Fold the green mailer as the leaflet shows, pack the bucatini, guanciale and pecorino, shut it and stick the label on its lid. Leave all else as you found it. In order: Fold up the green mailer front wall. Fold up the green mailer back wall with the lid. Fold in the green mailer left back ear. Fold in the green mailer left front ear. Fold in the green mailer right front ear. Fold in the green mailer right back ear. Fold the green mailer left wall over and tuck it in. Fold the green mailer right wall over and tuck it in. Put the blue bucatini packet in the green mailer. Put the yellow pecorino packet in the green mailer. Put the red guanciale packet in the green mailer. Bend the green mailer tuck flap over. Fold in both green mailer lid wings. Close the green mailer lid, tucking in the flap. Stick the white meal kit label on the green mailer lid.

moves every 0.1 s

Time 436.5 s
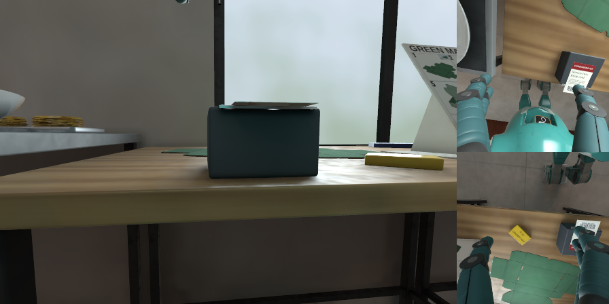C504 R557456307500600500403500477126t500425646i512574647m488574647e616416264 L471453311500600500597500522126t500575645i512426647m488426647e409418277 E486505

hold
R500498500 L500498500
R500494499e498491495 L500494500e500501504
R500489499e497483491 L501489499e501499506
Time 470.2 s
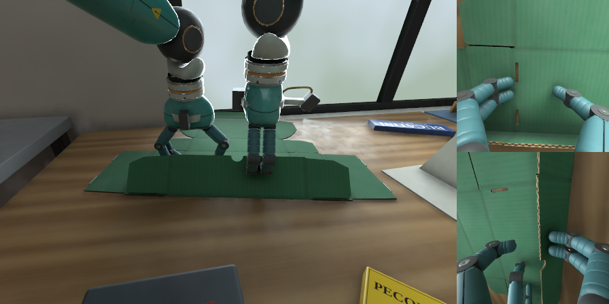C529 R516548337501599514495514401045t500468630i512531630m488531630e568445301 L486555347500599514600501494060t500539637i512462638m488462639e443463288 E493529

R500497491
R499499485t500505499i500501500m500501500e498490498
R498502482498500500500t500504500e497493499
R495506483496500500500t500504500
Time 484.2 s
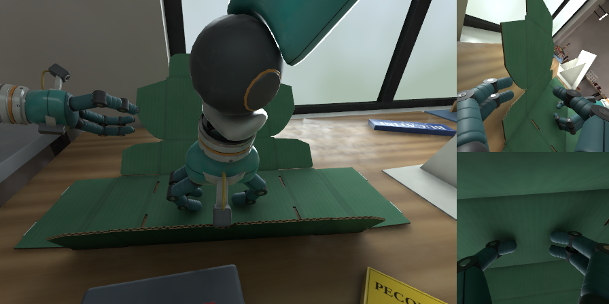C529 R498557318490592537401493491047t500468629i512532630m488531630e555448301 L457531349588529538548440436060t500539637i512462639m488463639e391502254 E493529

R504499495498500500500 L492517496502517528500t500494493
R520498502493500498500 L489519496502520532500i500505493m500504493
R536500509488501496500e522486498 L490521494502520533500
R543501511485501496500t500500499i500499500e527488498 L492521494502521533500
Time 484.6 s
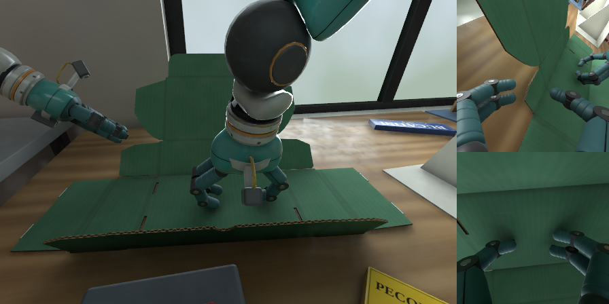C529 R509556319494597524400495492050t500467631i512537634m488531630e560444300 L453541346572568516548468419048t500533630i512468631m488468631e393489264 E493529

R542503510485500496500i500498499e529497499 L492521494502521532500t500500501m500501500
R532508508488500497500i500496497e523507500 L492523494502520532500t500500504i500503499m500503499
R521513505492500498500t500500499i500496497e514512501 L493521494502520532500t500499500i500499500m500501500
R512513502i500495498 L500520495502517528500t500499498i500499500
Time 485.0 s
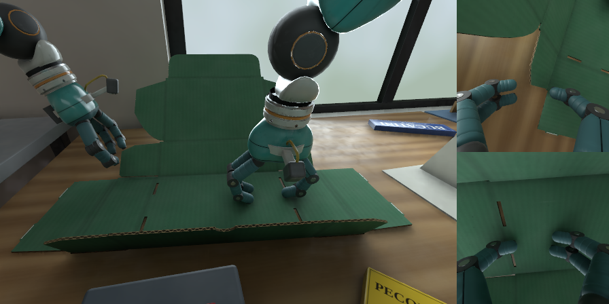C529 R520558322496600509400497493047t500470628i512535630m488531630e571445300 L449550344535594503531491405047t500533632i512469630m488469630e401480273 E493529

Rt500498501 L509519496501513522500m500499500
Rt500496502i500495500 L522512500501508513500m500499500
Rt500495503i500495501 L531506500500502505500
Ri500494502 L522502486499495500500
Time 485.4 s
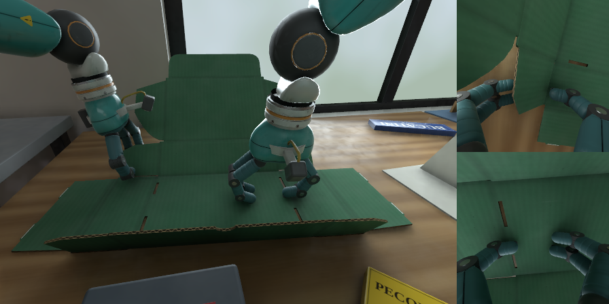C529 R520558322496600509400497493045t500470627i512534629m488532630e571445300 L458555342520598501524497403047t500533630i512468630m488468631e410479278 E493529

Rt500494504 L508499470497488498500
Rt500493505i500495503 L504496468495479497500
Rt500493505 L511492475494472495500
Rt500493505 L518487484493469495500i500501500
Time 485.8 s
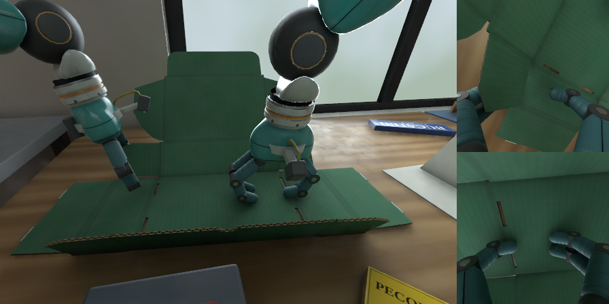C529 R520558322497600509400497493045t500469628i512531630m488532630e571445300 L461552329524597502555488417048t500533630i512466631m488468631e401477274 E493529

L521484490492469495500
Rt500492505i500498503 L525484495492469495500i500503500
L528487499491469495500i500503499
Ri500499503 L530491503490470495500e514496510
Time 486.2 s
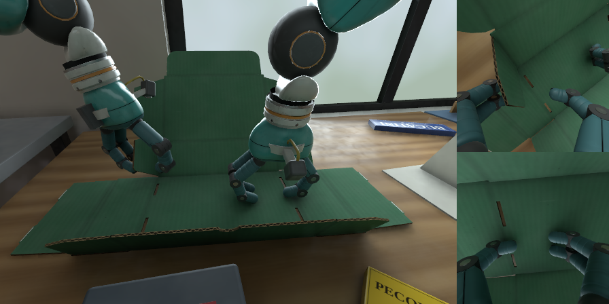C529 R520558322497600509400497493045t500468629i512530630m488532630e571445300 L472546327530595502584474453048t500533629i512467631m488468631e402475274 E493529

Rt500492504 L530495507490470496500i500503499
Ri500501502 L530499512490469497500i500503499
L528503515490469497500i500504499
Rt500491505i500502503 L524507519490470497500
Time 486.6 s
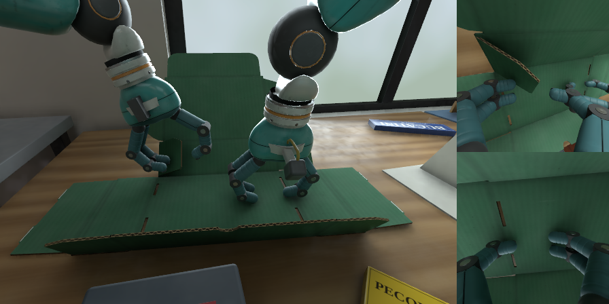C529 R520558322497600509400497493045t500468629i512530630m488532630e571445300 L485546332534594502594466501047t500533629i512468630m488468631e411475280 E493529

Rt500491504 L517509519492475497500
L500501502500499500500
Ri500503503 L482493484509525503500i500501500
L470493480513537504500i500499500
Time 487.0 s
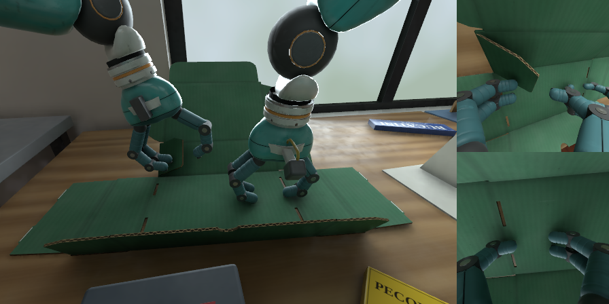C529 R520558322497600509400497493045t500468629i512530630m488532630e571445300 L482545331533594502594467489046t500533629i512471630m488468631e411475280 E493529

Ri500504503 L465499484513539504500i500499501
L464506491511540505500i500498501
Ri500505503 L467508497510537506500
L480490501506523504500
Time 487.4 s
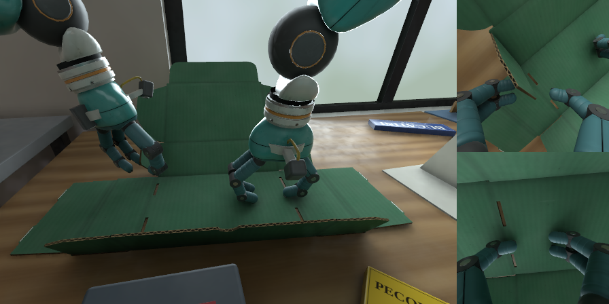C529 R520558322497600509400497493045t500468629i512530630m488532630e571445300 L467546327527596502575480437047t500533629i512469631m488468631e401474274 E493529

L493469500501507501500i500499500
Ri500506504 L500464497499495500500
Rt500491504 L501474491496486500500
L499486484493474500500
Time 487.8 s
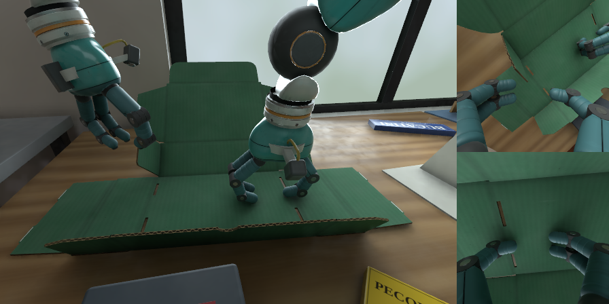C529 R520558322497600509400497493045t500468629i512530630m488532630e571445300 L466533324527596502582478447047t500533629i512468631m488468631e397467272 E493529

Ri500507504 L499497479492467500500e488489491
L499501486495478500500
Ri500508504 L500501496
Rt500492503 L501501500499499500500
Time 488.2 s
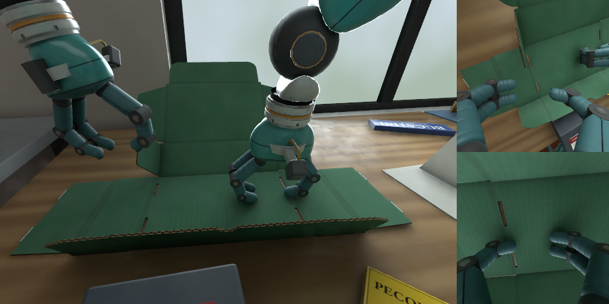C529 R520558322497600509400497493047t500468629i512532630m488532630e571445300 L466533319526596503593476472047t500533629i512468631m488468631e394464269 E493529

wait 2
Ri500507504
Rt500494503
L500501502
L501501503
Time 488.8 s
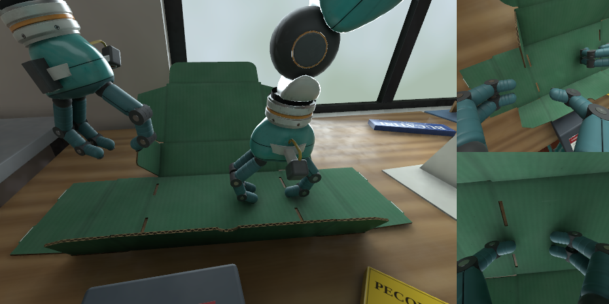C529 R521558322497600509400497493048t500467628i512532630m488532630e571445300 L466533319526596503593476472047t500533629i512468631m488468631e394464270 E493529

Rt500495503 L501501502
hold
hold
Rt500496503 L499501489496483500500
L498502478492467500500
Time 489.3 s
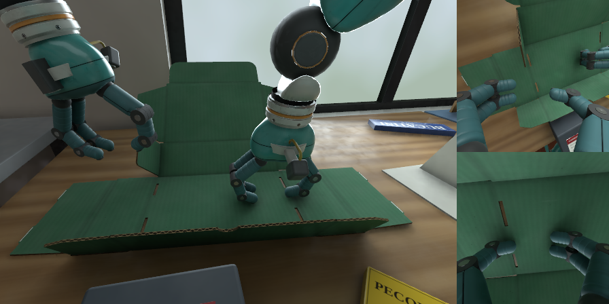C529 R521558322496600508400497493048t500467628i512533630m488532630e571445300 L466533317526597503595475482047t500533629i512468631m488468631e393464269 E493529

L497503474490461500500
Rt500496503 L498503474490460501500
Rt500497503i500506505 L498502474490461501500
L498502474491461500500e491494491
